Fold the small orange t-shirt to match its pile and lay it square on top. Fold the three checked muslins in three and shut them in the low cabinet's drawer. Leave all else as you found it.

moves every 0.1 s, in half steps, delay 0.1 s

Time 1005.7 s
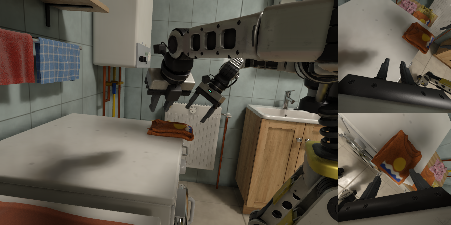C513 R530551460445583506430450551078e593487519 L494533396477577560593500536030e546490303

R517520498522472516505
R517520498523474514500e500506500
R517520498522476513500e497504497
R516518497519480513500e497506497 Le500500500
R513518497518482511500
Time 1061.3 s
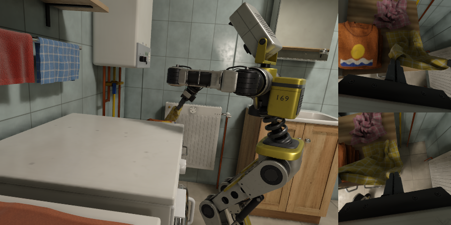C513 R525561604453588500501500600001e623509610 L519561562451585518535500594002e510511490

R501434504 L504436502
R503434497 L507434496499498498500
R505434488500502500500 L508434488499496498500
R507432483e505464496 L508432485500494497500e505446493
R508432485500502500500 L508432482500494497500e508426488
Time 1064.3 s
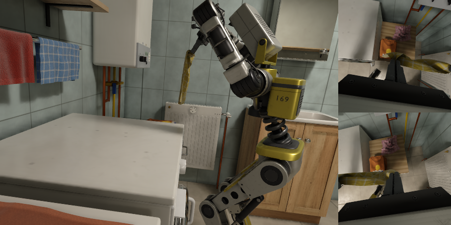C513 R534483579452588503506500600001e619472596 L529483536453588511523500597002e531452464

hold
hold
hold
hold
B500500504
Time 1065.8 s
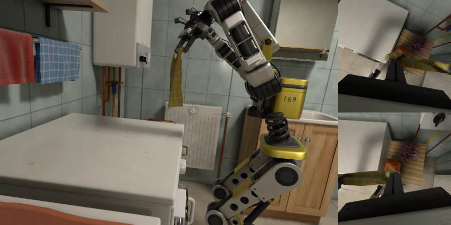C513 R505483542455588485469500595001e578472589 L517483500453588493486500599002e545452434

B500500575
B500500570
B500500564
B500500557
B500500548
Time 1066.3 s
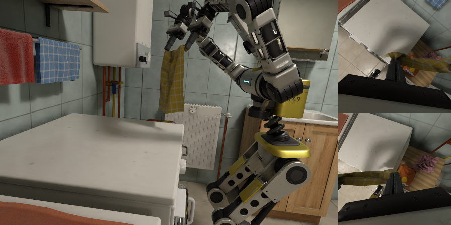C513 R494483512460588474446500584001e553472576 L517483474456588481461500592002e561452417

R501498502 B500500537
L500500503 B500500526
R500500503 B500500514
R500500503 L500500503
R500500503
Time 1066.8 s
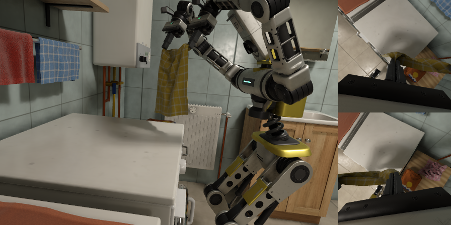C513 R493483501462588471439500579001e546472570 L518483466458588477453500588002e567452413

hold
hold
hold
hold
hold
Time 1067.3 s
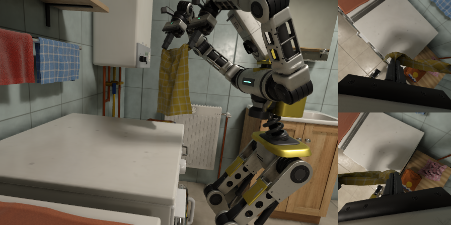C513 R493483502462588471439500579001e546472571 L518483466458588477453500588002e567452413

hold
hold
hold
hold
hold
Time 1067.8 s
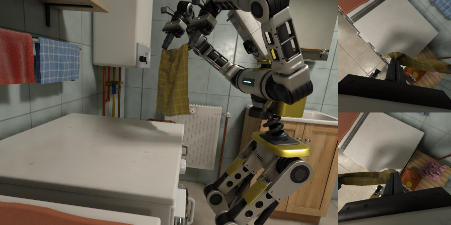C513 R493483502462588471439500579001e546472571 L518483466458588477453501588002e567452413

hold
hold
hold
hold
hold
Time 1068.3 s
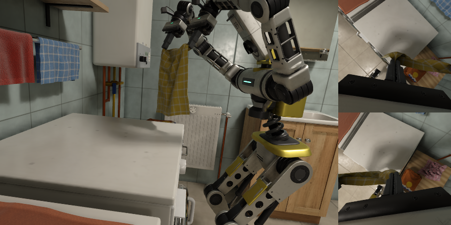C513 R493483502462588471439500579001e546472571 L518483466458588477453500588002e567452413

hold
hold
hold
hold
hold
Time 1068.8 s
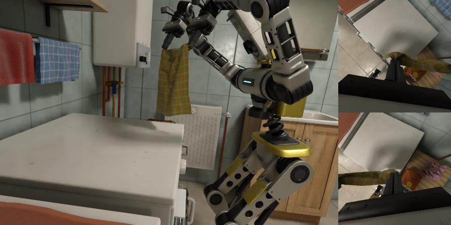C513 R493483502462588471439500579001e546472571 L518483466458588477453500588002e567452413

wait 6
R516500491502510496500 L501500486502510496500
R531502481503518492500 L503502470501518492500
R539502472503520492500 L504502462502522490500
R539502474503522492500 L503502463502522490500
R538502477504522489500 L504502465501522489500
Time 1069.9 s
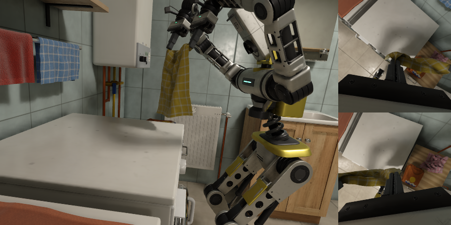C513 R501483496464591479453502588001e547468567 L518484458461591485469502595002e567455404

R539502474504522489500 L504502465501524489500
R538502477502522490500 L504502465502524490500
R538502477502522490500 L504502465502522490500
R538502477503522492500 L504502465501522489500e514512467
R537502476505522490500 L504502465499522490500e522506470
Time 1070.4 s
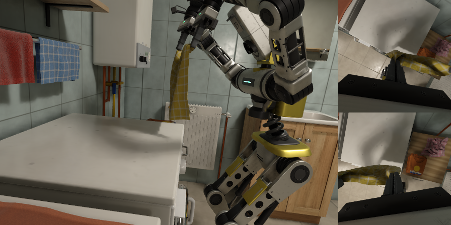C513 R511484490469594488471503596001e548463559 L519484449468594494489503599002e568460394

R540502476504522489500 L505500464501522492500e516510470
R539502474502522490500 L505502464502524490500e508516469
R539502474502520490500 L504502465502524490500
R540502476502520490500e519476470 L504502465501522489500e510514478
R540500476502522490500e528470471 L504500465501522489500e515506481
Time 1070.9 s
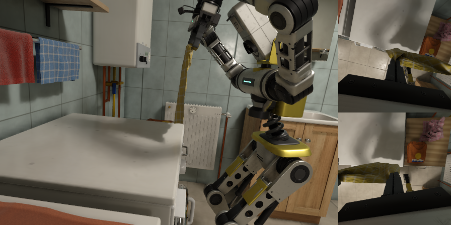C513 R522485484476597496491501600001e551458551 L521485440476597501511501599002e571464387

R537504478503522492500e520478472 L505502466501520492500e513510481
R524520485 L504520478502512496500e507516478
R509538495500504500500 L503540492500504500500
R501546502 L503546500500500503500
R503546503500500503500 L503544500500500503500
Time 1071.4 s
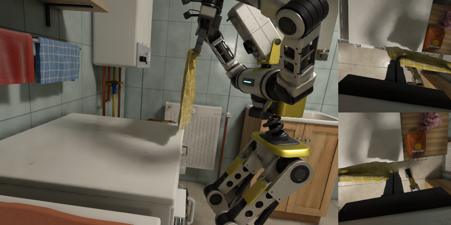C513 R527491480479598500501501600001e553456549 L522491435479598504521500598002e573468381

R503546500501500504500 L502546499500500503500
R503546500 L502546499501500504500
R501544502500500503500 L502546499
R503542500 L504542499500500503500
R503526500501500502500 L503526500
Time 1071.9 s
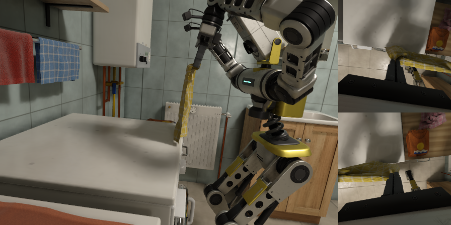C513 R528504480476597500501501600001e550459552 L523504435476597505521500598002e574474376

hold
hold
hold
hold
hold
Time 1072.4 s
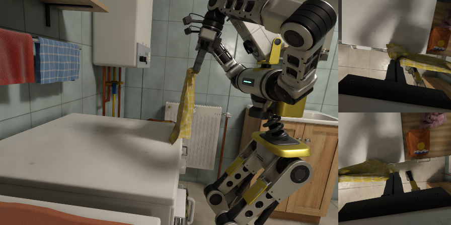C513 R528505480476597500501500600001e550459552 L523505435476597505521500598002e574474375

hold
hold
hold
hold
R513504499499500493500 L513504497499500493500
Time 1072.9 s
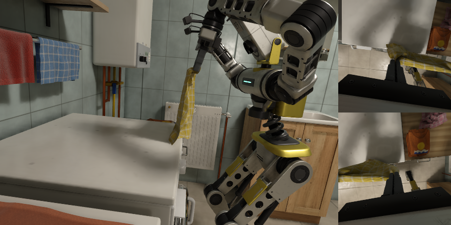C513 R528505480476597500501500600001e550459552 L523505435476597505521500598002e574474375

R527506498501500486500 L527506495498500486500
R534508497501500483500 L534508497496500483500
R534508497500500482500 L534508497496500483500e504494502
R534508500500500482500 L534508497496500483500
R533510498500500484500 L531510497497502484500
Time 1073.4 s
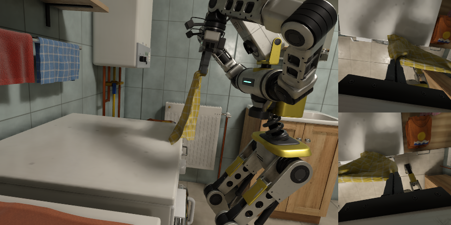C513 R536507480490600500501500600001e548460551 L531507434490600502521500598002e575473376

R520524499 L519524497
R504542499 L504542499
R497550500 L497550500
R496550501501500502500 L496550498500500503500
R497550503500500503500e494506502 L499550498
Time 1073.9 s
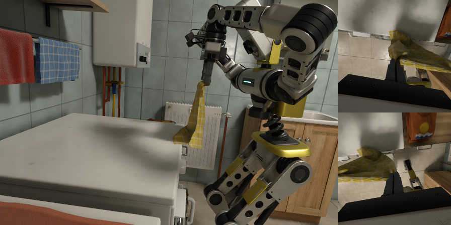C513 R538517479493600500501500600001e546464551 L533517434494600501522500598002e574477373

R498550501500500503500 L499550498501500504500
R497550500500500503500 L497550500
R497550500500500503500 L497550500
R498550501500500503500 L497550500500500503500e500512494
R496548501500500503500 L496548501501500504500
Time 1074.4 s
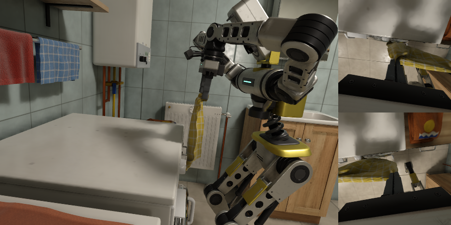C513 R538532479491600500501500600001e543466551 L533532434491600502521500598002e574482371

R483542502501500507500 L483542502501500507500
R467538505501500513500 L467538502502500511500
R460536506501500513500 L460534503503500513500
R460534506501500513500 L459534504503500513500
R460532506501500513500 L459534504502500514500
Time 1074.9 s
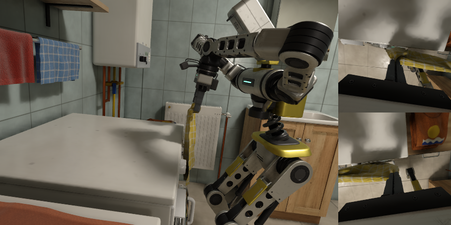C513 R529543480480598500501500600001e541470550 L523543435481598505521500598002e571487370

R460532506499500514500 L461534504502500514500
R460534506499500514500 L461532504502500514500
R461532504501500513500 L463530503503500513500
R476518503 L474518501
R493504501501500504500 L492506499
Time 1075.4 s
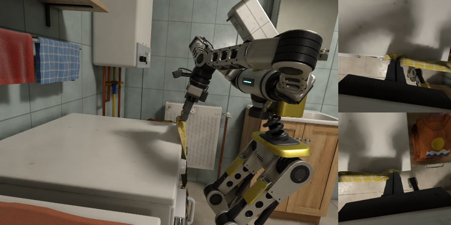C513 R520550481471596500501500600001e539472549 L515550436472596507521499598002e568490371

hold
hold
hold
hold
hold
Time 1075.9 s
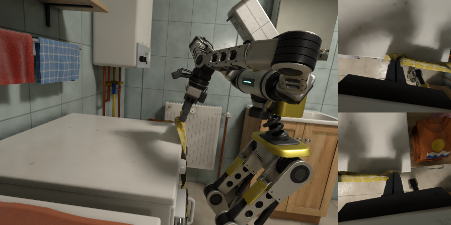C513 R520550481470595500501500600001e539472549 L515550436471596507521500598002e568490371

hold
hold
hold
hold
R474510504500502503500 L473510502500500506500e489496509
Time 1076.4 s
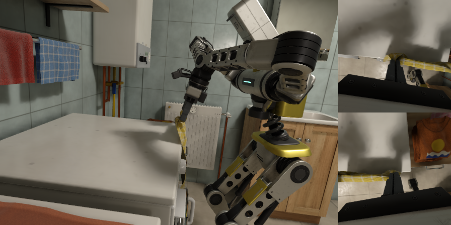C513 R520550481470595500500500600001e539472549 L515550436471596507521500598002e568490371

R447520506501502507500 L449520505499500508500
R436526508499500508500 L439524506501500507500
R438524508499500508500e490514498 L439524506502500509500
R441522509501502510500 L440522507502498511500
R440522507501500510500 L439522506502498511500
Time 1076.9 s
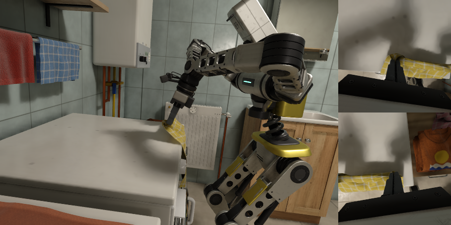C513 R505555483463593501502500600001e536476549 L500555438464593508521500598002e561492375

R434516507501500510500 L434516507502500511500
R430510508501500513500 L433510508502500511500
R431506509499500514500 L431506507502500514500
R431504509499500514500 L431504507502500514500e477506522
R431504509502500514500 L430504508502500514500e477508522
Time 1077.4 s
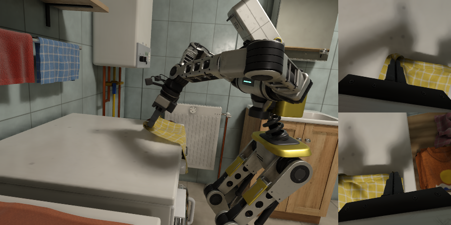C513 R487558485453588500502500600001e533481548 L482558440454588509521500598002e554495381

R430506508502500514500 L430504508502500514500e477512522
R430506508499500514500 L431506507503500513500e475510527
R431504509499500514500 L431504507505500515500
R436502508500500516500 L436504508503500516500
R440502507502500514500 L440502507502500514500
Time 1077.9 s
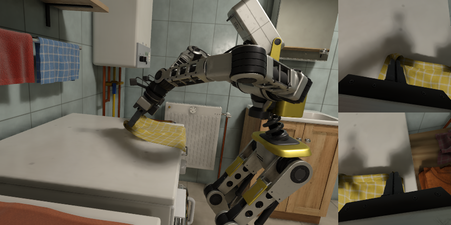C513 R467560487441581501501500600001e531486546 L462560442442581512521500598002e547499388

R443500507501500513500e495512485 L443500504503500513500
R443498507499500514500 L443498504502500514500
R441498506500500516500 L443500504502500514500
R441498509499500514500 L441500506503500513500
R443500507501500513500 L443500504503498513500
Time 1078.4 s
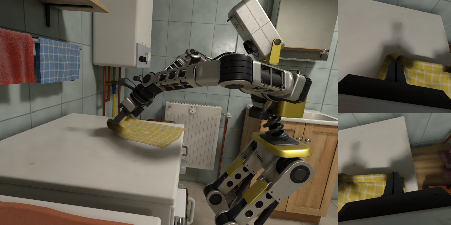C513 R453560489433574501501500600001e529491542 L448560443434574514521500598002e542504395

R446500508501500513500e489536494 L447498506502498514500
R467500505e493528501 L469498503
L490500501
R498498501500500503500
R500498500
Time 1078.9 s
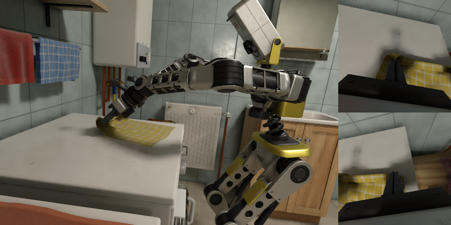C513 R446560490428570500501500600001e528496542 L441560444430569514520501598002e540506399

hold
R496500501 L496500498
R479500503 L477500501500502500500
R466498503502502499500 L464500505502502499500
R487486501501502492500 L487488503499500490500
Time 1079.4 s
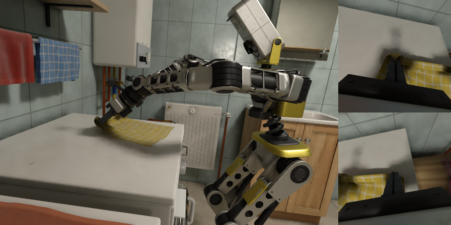C513 R442560490429570501502500600001e528498540 L437560445430570515521500598002e538508403

R519470497500500484500 L519472497497500484500
R537462497500500482500 L536460495496500483500
R540466497500500479500 L539466496496500480500
R544476496500500476500 L544476496496500477500
R553480494502500475500 L553480494495500476500
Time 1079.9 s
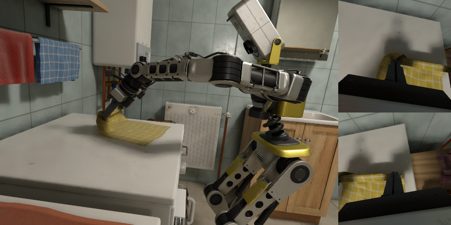C513 R450552489442581501501500600001e529493542 L445552444443581513521499598002e539501402

R557482493500500473500 L557482493493500474500
R556484494500500473500 L557484493493500474500
R550498496499500474500 L551498495493500474500
R544510496500500476500 L546512495495500476500e501490502
R541518496502500477500 L540516494496500477500e501492502
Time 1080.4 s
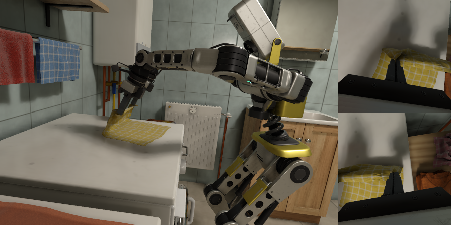C513 R464550488463593501501500600001e530490543 L459550442463593508521500598002e541497400

R541516496502500477500 L542516493494500478500
R541516496499500477500 L543516495494500478500
R540516497499502477500 L540518494494500478500
R533518498500502479500 L530518495494500478500
R521516497501500480500 L521518497494500478500
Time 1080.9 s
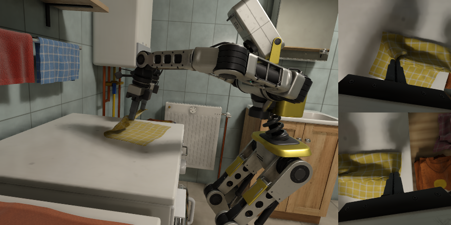C513 R475554486482598500502500600001e529492543 L470554441483598504521500598002e541496401

R517518498501500480500 L517518498496500480500
R516516500500500482500 L516516497496500483500
R510510499499500487500 L510510499498500489500
hold
hold
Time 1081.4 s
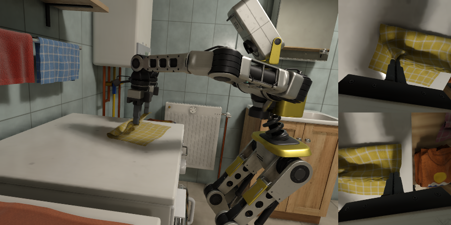C513 R478557486496600500501500600001e528496540 L473557441496600502521499598002e538498405

hold
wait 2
R490486498501504510500 L483486499502506509500
R483472496503510519500 L466474498504512517500
R482466494504512523500 L460466497506512522500
R481468493503514521500 L460468497506512522500
